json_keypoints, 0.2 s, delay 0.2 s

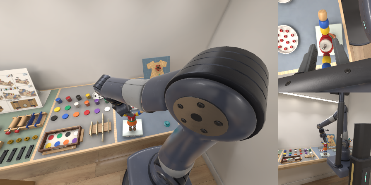R 326 118 212, 2 -36 -93, -100 -5 0, 33. Base. Camera 18 138 700, 66 -14 -74, -21 -98 0
{"arm": {"points": [324.1, 161.8, 323.8, 353.0, 119.4, 212.1, 299.8, 116.9, 212.0]}, "base": [0.0, 0.0, 0.000]}

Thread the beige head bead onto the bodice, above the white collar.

{"arm": {"points": [315.5, 122.0, 381.4, 351.2, 79.0, 269.8, 283.0, 76.7, 269.8]}, "base": [0.0, 0.1, 0.000]}
